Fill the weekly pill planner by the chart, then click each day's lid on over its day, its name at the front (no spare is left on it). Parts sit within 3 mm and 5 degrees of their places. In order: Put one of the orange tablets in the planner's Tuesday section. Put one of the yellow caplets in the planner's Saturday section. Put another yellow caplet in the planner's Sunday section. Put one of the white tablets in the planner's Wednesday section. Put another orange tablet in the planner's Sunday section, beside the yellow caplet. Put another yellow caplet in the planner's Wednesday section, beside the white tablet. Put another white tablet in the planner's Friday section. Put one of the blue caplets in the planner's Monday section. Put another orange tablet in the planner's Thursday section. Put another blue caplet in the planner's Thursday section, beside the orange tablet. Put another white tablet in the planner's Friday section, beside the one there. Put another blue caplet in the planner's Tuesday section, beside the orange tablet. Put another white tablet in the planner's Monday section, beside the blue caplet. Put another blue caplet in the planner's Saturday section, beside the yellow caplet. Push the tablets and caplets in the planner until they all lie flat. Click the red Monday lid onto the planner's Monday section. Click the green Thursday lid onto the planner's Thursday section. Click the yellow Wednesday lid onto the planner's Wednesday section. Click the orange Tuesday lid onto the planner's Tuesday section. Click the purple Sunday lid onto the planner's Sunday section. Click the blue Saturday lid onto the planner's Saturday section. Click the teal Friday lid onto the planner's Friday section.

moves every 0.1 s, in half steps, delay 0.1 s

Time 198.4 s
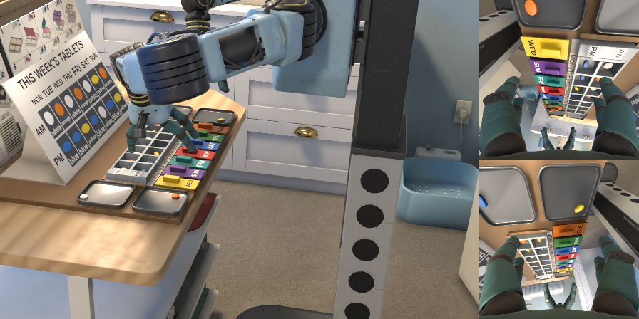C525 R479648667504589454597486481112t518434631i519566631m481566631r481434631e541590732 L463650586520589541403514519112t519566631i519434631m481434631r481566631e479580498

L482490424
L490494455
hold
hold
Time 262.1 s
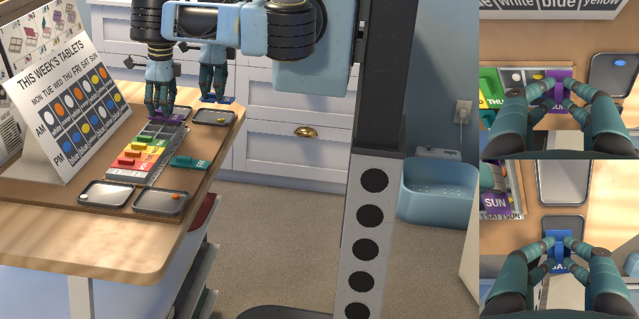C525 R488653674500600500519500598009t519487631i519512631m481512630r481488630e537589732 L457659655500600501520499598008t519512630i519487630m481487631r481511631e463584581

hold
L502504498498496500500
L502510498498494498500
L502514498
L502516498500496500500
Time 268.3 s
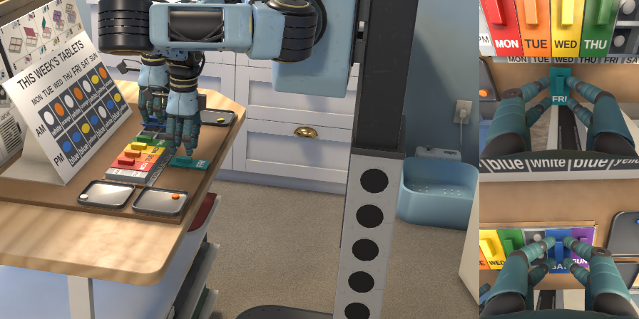C525 R454659645500600500521500598009t519487631i519512631m481512630r481488630e498600707 L474660606500600500519500598022t519519631i519481631m481481631r481519631e456576538

R502514498 L504530501
R502516498 L504530499
R502518500 L502524500
R504520499 L502518500
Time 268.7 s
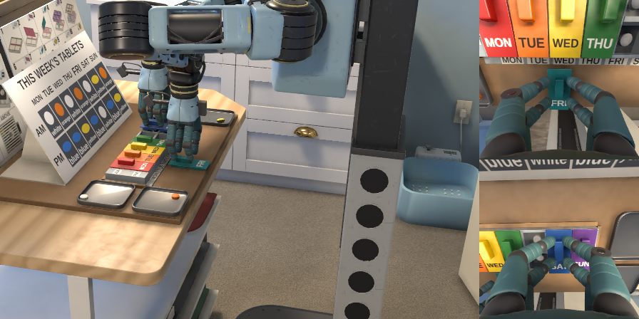C525 R454661644500600500521500598009t519487631i519512631m481512630r481488630e499601707 L475665607500600500519500598022t519519631i519481631m481481631r481519631e456578540

R502522500t500510496i501484493m501488495r501512495
R502524500t500511495i501482492m501486494r501514494
R500518500t500510496i501484493m501488495r501512495
R500514500t500511496i501482492m501486494r501514494
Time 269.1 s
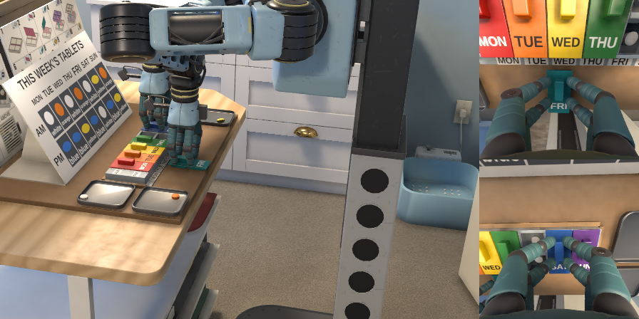C525 R455663644500600500520500598008t519488631i519512631m481512630r481488630e499602706 L475666607500600500519500598022t519519631i519481631m481481631r481519631e456579540

R500508500t500512495i500481491m500484492r500516492
R500502500t500513495i500480491m500483492r500517492
R500496500
R498492500
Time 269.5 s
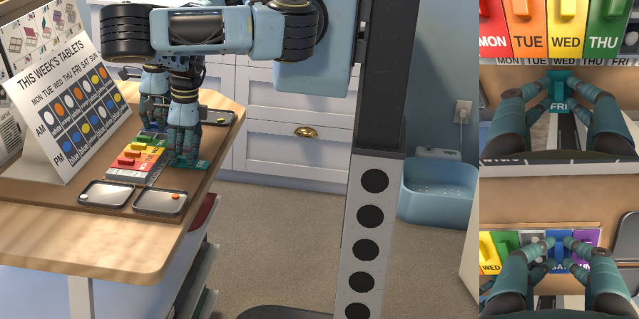C525 R455663644500600500520500598008t519488631i519512631m481512630r481488630e499602706 L475666607500600500519500598022t519519631i519481631m481481631r481519631e456579540

R498490500
hold
R500494500
hold
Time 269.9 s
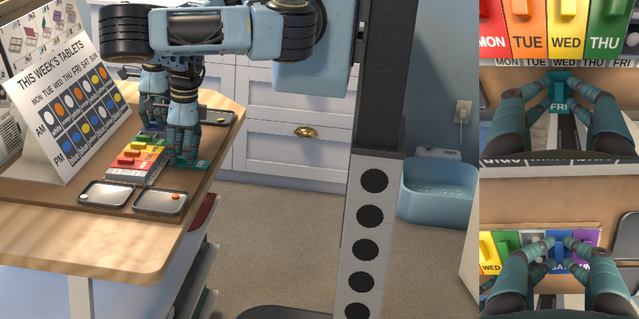C525 R455662644500600500520500598008t519488631i519512631m481512630r481488630e499601707 L475666607500600500519500598022t519519631i519481631m481481631r481519631e456579540

hold
R500500500t500510496i500484493m500487495r500513495 Lt500495500i500506500m500504501r500494500
R500504500t500503499i500494498m500496498r500504498 L502502500
R500506500t500499500i500501500m500501500r500499500 Lt500495500i500506500m500505500r500494500
Rt500497500i500503500m500503500r500497500 Lt500495500i500506500m500506500r500494500
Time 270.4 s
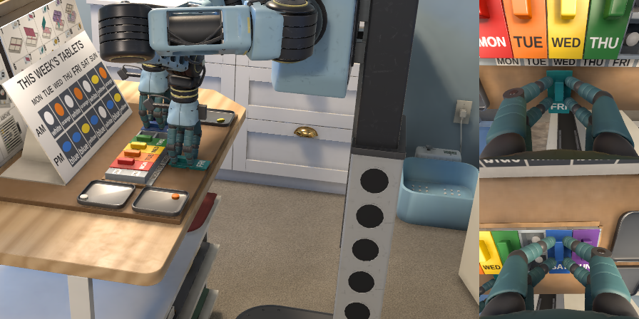C525 R455662644500600500520500598009t519487631i519513631m481512630r481488630e499601707 L475666607500600500519500598014t519515631i519484631m481483631r481515631e456579540

Rt500495500i500505500m500504500r500496500 Lt500499500i500501500m500506500r500494500
R500500498 Lt500498499i500503499m500502499r500497499
R500496498i500504500 Lt500494497i500511496m500509496r500491496
R502492500t500498500i500504500 L502498500t500489495i500518492m500516492r500484492
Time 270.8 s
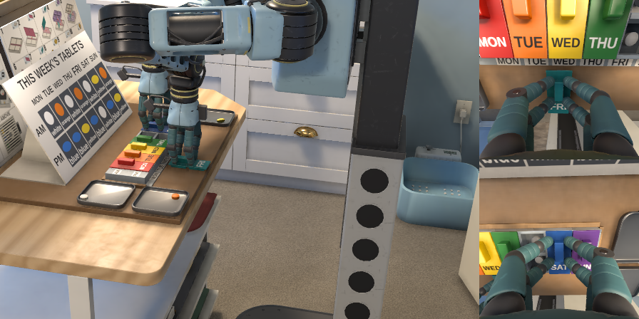C525 R454663644500600500521500598016t519483631i519515631m481516630r481484630e499601706 L475666607500600500519500598011t519513632i519486632m481486632r481512632e456579540

R502484500 L502488500t500487494i500522489m500520490r500480489
R504472501i500502500m500501500r500499500 L500472500i500521490
R512456510i500501500 L495450507r500482491
R523444524m500501500r500498500 L487434519t499490496i500517492m500516493r500485493
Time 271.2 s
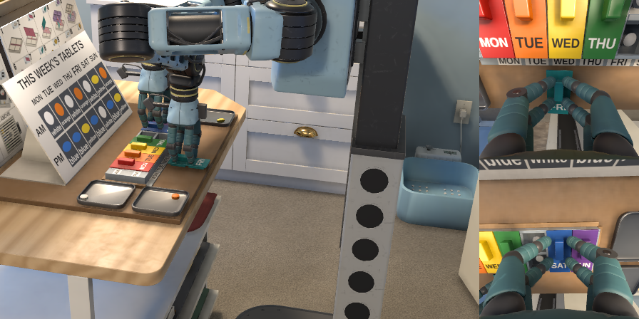C525 R454660644500600499521501598022t519481631i519519631m481517631r481483631e499600707 L474664607500600500519500598008t519512630i519487631m481487631r481511631e456578539

R544444553m500501500 L467436543t499492497i500515494m500513495r500488495
R565452580 L447452569t499491497i500516493m500514494r500487494
R584460603 L426472597i500515493m500513494
R594464613 L413488615
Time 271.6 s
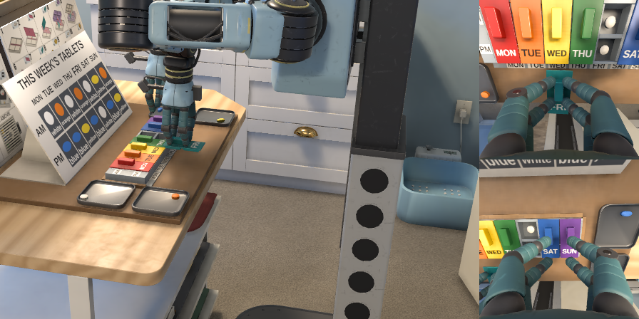C525 R460653651499600499521501598022t519481631i519519631m481518631r481481631e504597714 L470656612500600500519500598009t519512631i519487631m481487631r481511631e456575542

R590470606502500498500 L413502613502500502500t500490496i500517492m500515493r500485493
R580474591 L423512599t500488495i500518491m500517492r500483492
R559480567 L445522569t500487494i500520490m500519491r500482491
R540486543 L467526541
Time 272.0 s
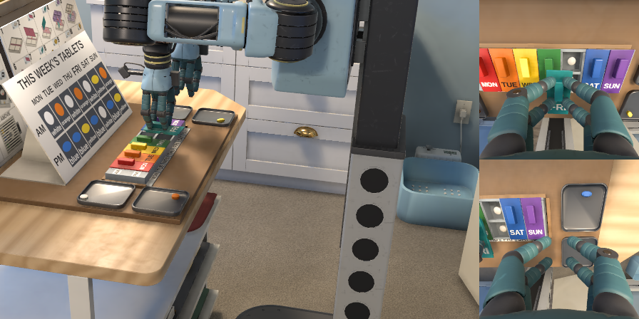C525 R473648667499600499521501598022t519481631i519519631m481518631r481481631e522592727 L457655629501600499519501598008t519512631i519488631m481487631r481511631e455577556

R525492524 L483522517
Lt500488495
Lt500490496i500517492m500516493r500485493
Lt500492497i500514494m500513495r500488495
